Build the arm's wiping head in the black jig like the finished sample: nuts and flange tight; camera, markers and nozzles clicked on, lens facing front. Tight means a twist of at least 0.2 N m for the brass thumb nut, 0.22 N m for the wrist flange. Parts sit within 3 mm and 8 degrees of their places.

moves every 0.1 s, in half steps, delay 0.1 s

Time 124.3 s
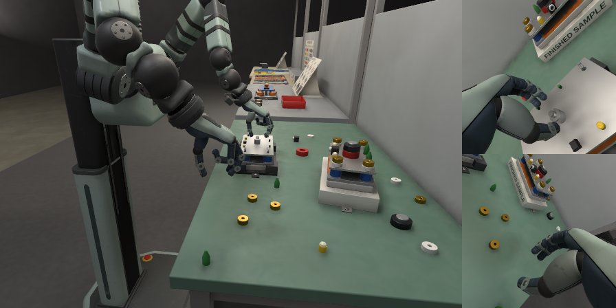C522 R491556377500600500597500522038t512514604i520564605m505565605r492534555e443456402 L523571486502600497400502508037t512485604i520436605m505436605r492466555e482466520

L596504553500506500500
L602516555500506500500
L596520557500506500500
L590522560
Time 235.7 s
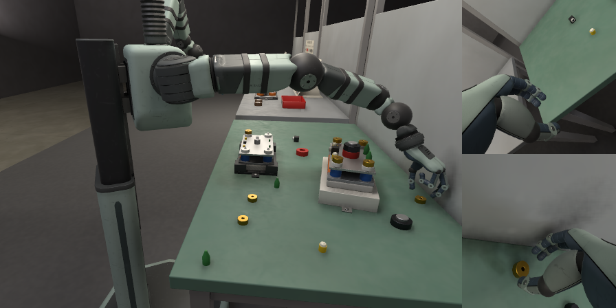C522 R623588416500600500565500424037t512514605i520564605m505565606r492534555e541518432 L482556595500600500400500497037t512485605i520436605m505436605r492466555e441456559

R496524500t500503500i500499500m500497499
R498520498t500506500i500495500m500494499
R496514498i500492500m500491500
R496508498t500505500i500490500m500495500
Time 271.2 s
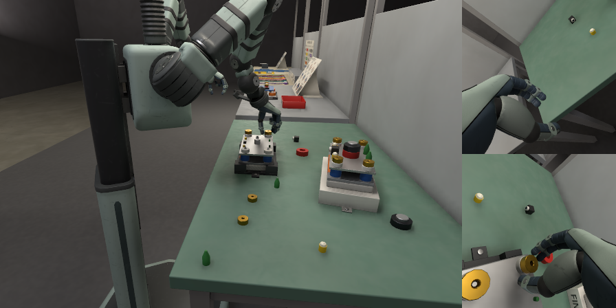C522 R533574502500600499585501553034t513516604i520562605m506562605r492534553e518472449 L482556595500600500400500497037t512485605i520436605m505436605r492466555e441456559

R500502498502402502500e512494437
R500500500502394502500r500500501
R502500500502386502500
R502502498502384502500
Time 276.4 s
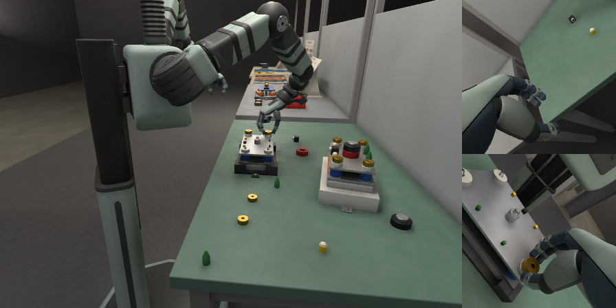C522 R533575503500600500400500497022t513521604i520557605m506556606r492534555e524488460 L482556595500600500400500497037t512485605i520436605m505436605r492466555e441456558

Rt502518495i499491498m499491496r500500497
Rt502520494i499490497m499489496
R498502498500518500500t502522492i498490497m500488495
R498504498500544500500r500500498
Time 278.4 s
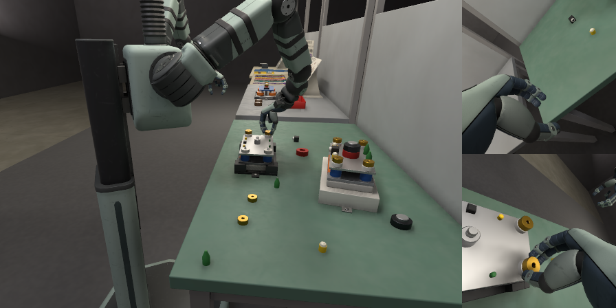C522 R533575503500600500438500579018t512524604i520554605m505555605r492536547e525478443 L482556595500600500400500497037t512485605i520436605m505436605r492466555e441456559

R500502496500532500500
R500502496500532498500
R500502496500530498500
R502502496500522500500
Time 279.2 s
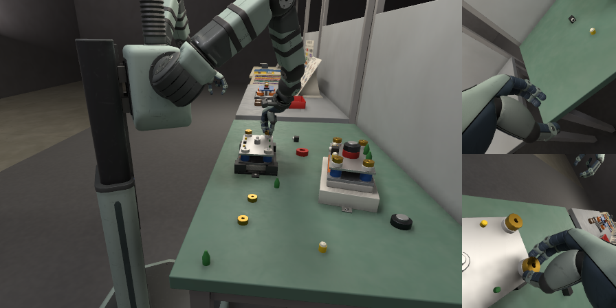C522 R533575503500600500466500594017t511525604i521554605m505555605r492536547e523475440 L482556595500600500400500497037t512485605i520436605m505436605r492466555e441456559

R498502498500526500500
R498502496500532498500
R498502496500530498500e495490490
R498502498500530500500t507527489m500483492
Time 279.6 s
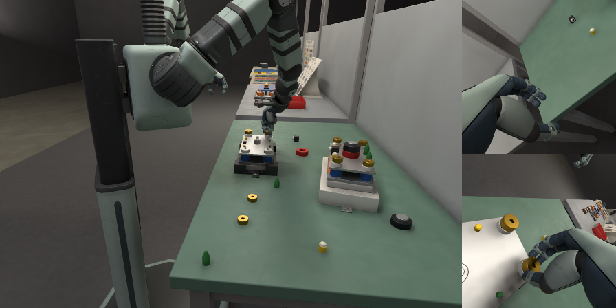C522 R533575503500600500480500598017t511525604i521554605m505555605r492536547e522473439 L482556595500600500400500497037t512485605i520436605m505436605r492466555e441456559

R500502498500532500500
R502502496500532500500
R502502496500530500500
R502502496500530500500
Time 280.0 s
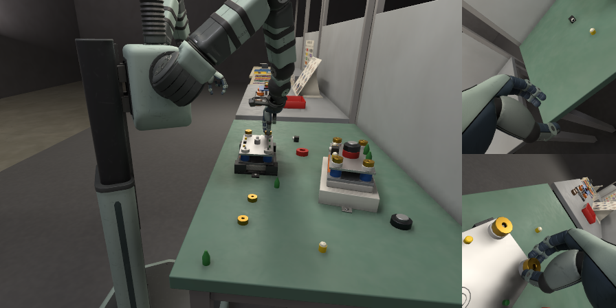C522 R532575503500600500501500600017t513525604i521553605m506556606r492536547e521472438 L482556595500600500400500497037t512485605i520436605m505436605r492466555e441456559

R504502496500530498500
R504502496500520498500
hold
hold
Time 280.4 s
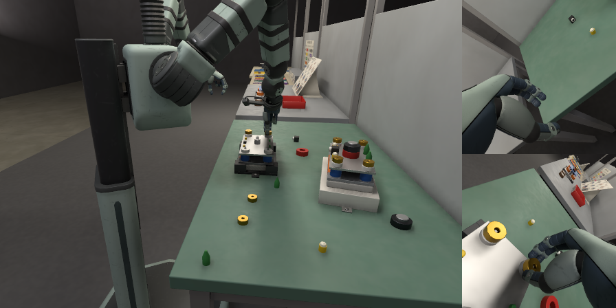C522 R532575503500600501519499598017t512525604i521552605m507556606r492536547e519470439 L482556595500600500400500497037t512485605i520436605m505436605r492466555e441456559

R504502494500514500500
R504502494498526500500
R504502494498532500500
R504502494500532500500t508527488m498481491
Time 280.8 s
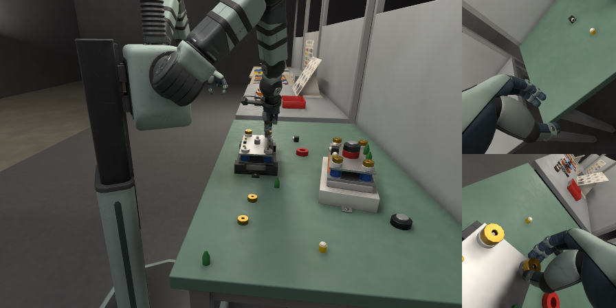C522 R532575503500600501528499596017t512525604i521553605m507557606r492536547e518469441 L482556595500600500400500497037t512485605i520436605m505436605r492466555e441456559

R503502492500532500500
R504502494500530498500
R502502494498532498500
R502500494498530500500
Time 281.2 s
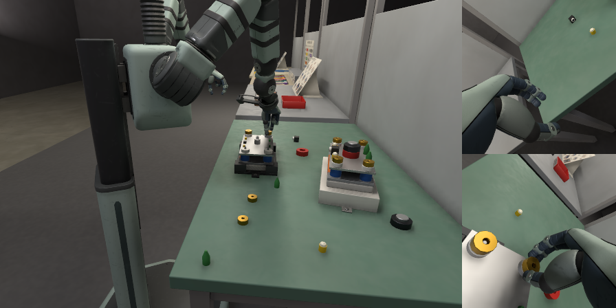C522 R532575503500600501548499588017t511525604i522553605m508556605r492536547e514467445 L482556595500600500400500497037t512485605i520436605m505436605r492466555e441456559

R502500494500520500500t510527488i496487495
hold
hold
R500502496500500500500t512528488
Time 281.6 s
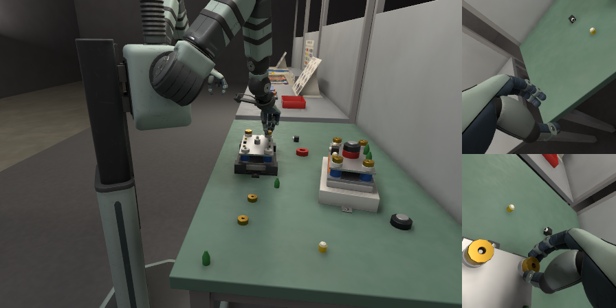C522 R532575503500600501559499581018t511525604i521554605m509556605r492536547e511466449 L482556595500600500400500497037t512485605i520436605m505436605r492466555e441456559

hold
hold
hold
R498502498500500500500
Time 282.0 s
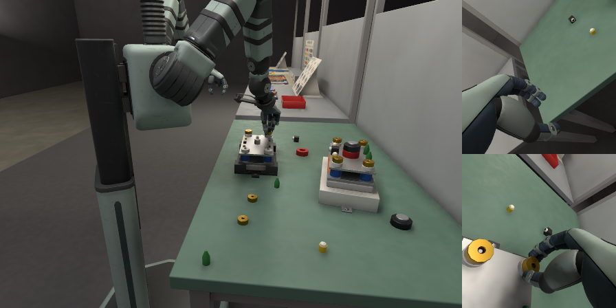C522 R532575503500600501559499581018t512525604i521554605m509556605r492536547e511466449 L482556595500600500400500497037t512485605i520436605m505436605r492466555e441456559

hold
hold
Rt512528487
Rt512527488i497488496m496481491
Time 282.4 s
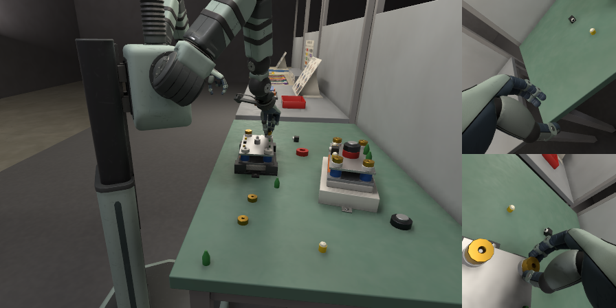C522 R532575503500600501558499581018t512524604i521554605m508556605r492536547e511466449 L482556595500600500400500497037t512485605i520436605m505436605r492466555e441456559

R502502494500498500500t500512496i499495498m498491496
R501500486498492500500t491489504i501503501m501502501
R501500482496492500500i502506502m502506502
Rt490480507
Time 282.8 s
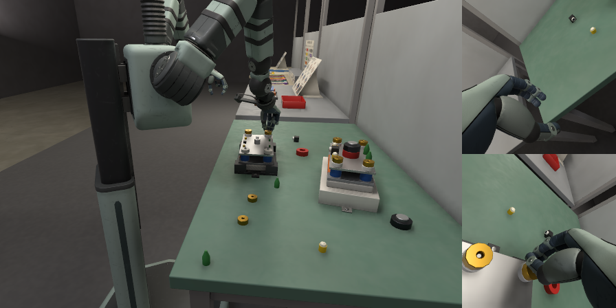C522 R532574505500600502556499583000t525543597i519550604m507552604r492536547e512466448 L482556596500600500400500497037t512485605i520436605m505436605r492466555e441456559

Rt490482505i501504500m501503500
Rt491484504i500503500
Rt489482502i500506500m500504499r500500501
R502506496t491487501i499507500m499505499r500499504
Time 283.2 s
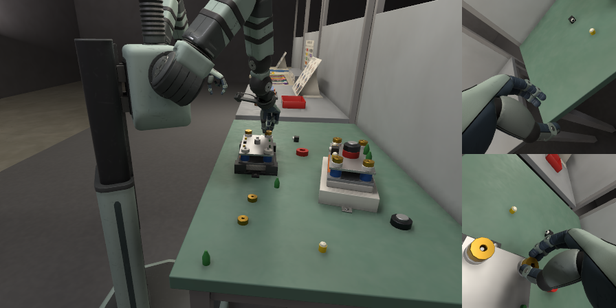C522 R532574503500600500555500584021t518525604i521557605m509560606r492536547e512466447 L482556595500600500400500497037t512485605i520436605m505436605r492466555e441456559

Rt496494500i499507499m497505499
Rt500499500i499503500m497501500r500499505
R498488498t502502500i499500500r500499504
R500470498r500499504
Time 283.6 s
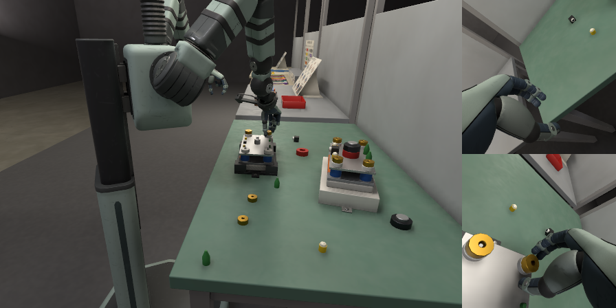C522 R533575502500600500555500584038t511514604i520564605m507564605r492535551e512466447 L482556595500600500400500497037t512485605i520436605m505436605r492466555e441456559

R500458498
R498454496i500499500
R498466496
R498484498
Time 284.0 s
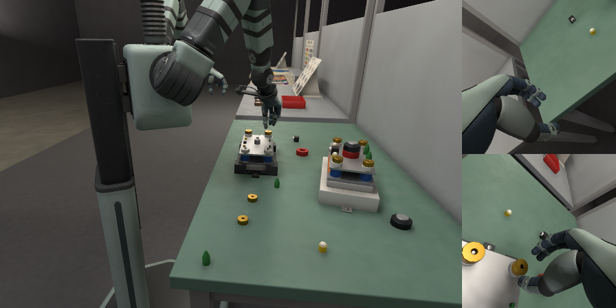C522 R533567502500600500555500584035t513516605i519563605m506563605r492534555e507461444 L482556595500600500400500497037t512485605i520436605m505436605r492466555e441456559

hold
hold
hold
B496498500
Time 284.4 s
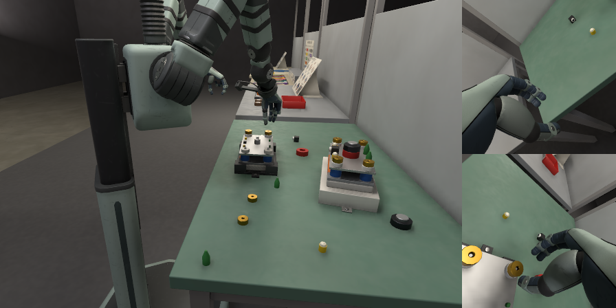C522 R533565503500600500555500584035t513516605i520563605m506563605r492534555e506460443 L482556595500600500400500497037t512485605i520436605m505436605r492466555e441456559

B484494500
B469489500
B456484500
B449481500
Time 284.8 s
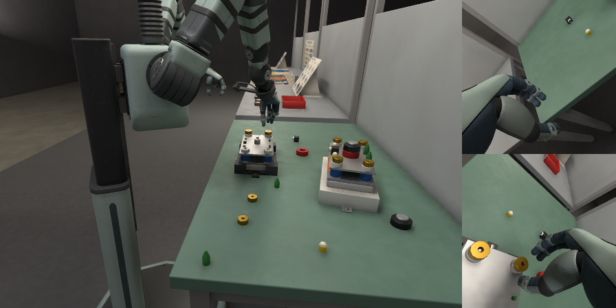C522 R529565499499600499555501584035t513516605i520563605m506563605r492534555e501460438 L478557592499600500400499497037t512485605i520436605m505436605r492466555e436456554

B448481500
B454483500
B465487500
B480493499
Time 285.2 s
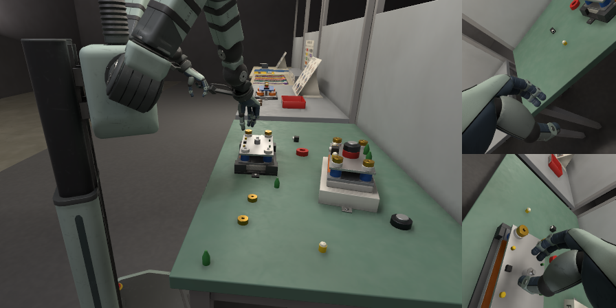C522 R510564483500600500555500584035t513516605i520563605m506563605r492534555e484460424 L459555575501600500400501497037t512485605i520436605m505436605r492466555e420456540

hold
hold
hold
hold
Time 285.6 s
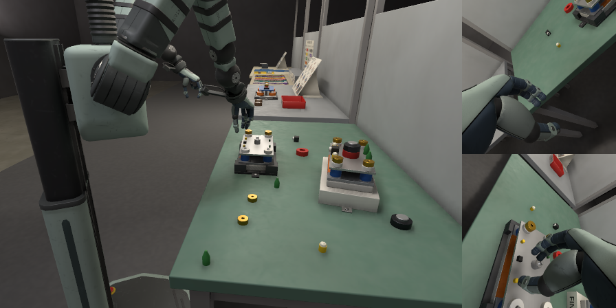C522 R507565480500600500555500584035t513516605i520563605m506563605r492534555e481460420 L457556572500600500400500498037t512485605i520436605m505436605r492466555e416456536

hold
hold
hold
hold
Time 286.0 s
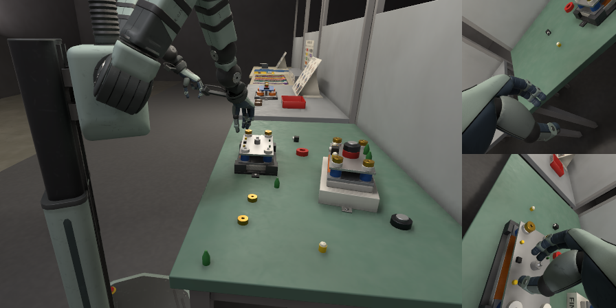C522 R507564480500600500555500584035t513516605i520563605m506563605r492534555e480460420 L456556572500600500400500497037t512485605i520436605m505436605r492466555e416456536

hold
hold
R512506471500492500500t500498500i500502500m499502500
R528510446500486500500
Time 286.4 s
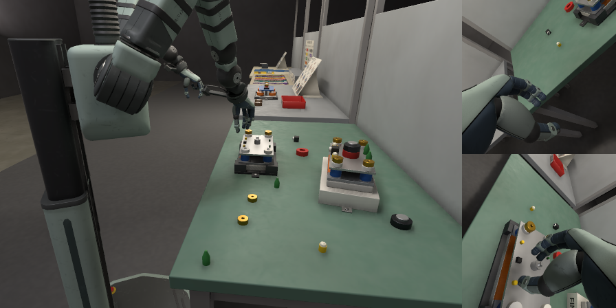C522 R508565480500600500555500584035t513516605i520563605m506563605r492534555e480460420 L457556573500600500400500498037t512485605i520436605m505436605r492466555e416456536

R541516423502482500500
R544520413502482500500
R540522407500480500500
R532520408500480500500
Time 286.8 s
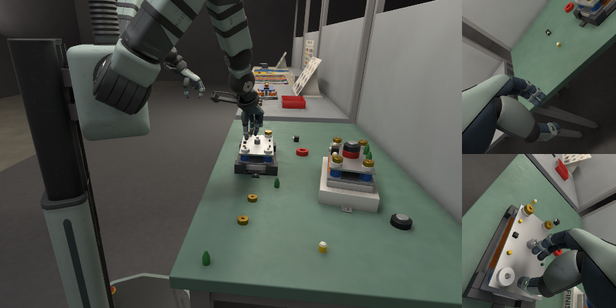C522 R515567466500600500545500589038t512514605i520564605m505565605r492534555e488464405 L457556572500600500400500498037t512485605i520436605m505436605r492466555e416456536

R523520406500482500500
R515520403500482500500
R501520402500482500500
R489522401500482500500
